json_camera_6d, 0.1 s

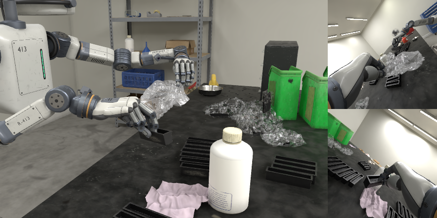R -43 59 728, 61 76 23, 79 -57 -21, 0, tips 4 52 122, 22 54 124, 8 65 127, -10 43 56, -22 42 51. L 60 -94 1098, 1 94 -35, 1 35 94, 0, tips 15 -48 124, 22 -58 128, 4 -44 123, -12 -47 122, -28 -49 110. Camera 425, -1 -96 -29
{"right": {"position": [-0.043, 0.059, 0.728], "rotation": [0.027, -0.307, 0.951, 0.794, -0.572, -0.207], "gripper": 0.000, "thumb": [0.004, 0.052, 0.122], "index": [0.022, 0.054, 0.124], "middle": [0.008, 0.065, 0.127], "ring": [-0.010, 0.043, 0.056], "little": [-0.022, 0.042, 0.051]}, "left": {"position": [0.060, -0.094, 1.098], "rotation": [-1.000, 0.011, 0.003, 0.007, 0.350, 0.937], "gripper": 0.000, "thumb": [0.015, -0.048, 0.124], "index": [0.022, -0.058, 0.128], "middle": [0.004, -0.044, 0.123], "ring": [-0.012, -0.047, 0.122], "little": [-0.028, -0.049, 0.110]}}

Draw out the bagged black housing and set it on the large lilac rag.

{"right": {"position": [-0.028, 0.092, 0.709], "rotation": [0.163, -0.312, 0.936, 0.827, -0.475, -0.302], "gripper": 0.000, "thumb": [0.012, 0.065, 0.118], "index": [0.021, 0.050, 0.122], "middle": [0.007, 0.053, 0.123], "ring": [-0.010, 0.043, 0.055], "little": [-0.021, 0.042, 0.051]}, "left": {"position": [0.060, -0.094, 1.098], "rotation": [-1.000, 0.010, 0.003, 0.007, 0.350, 0.937], "gripper": 0.000, "thumb": [0.018, -0.073, 0.113], "index": [0.019, -0.038, 0.119], "middle": [0.005, -0.041, 0.122], "ring": [-0.012, -0.048, 0.122], "little": [-0.028, -0.049, 0.110]}}
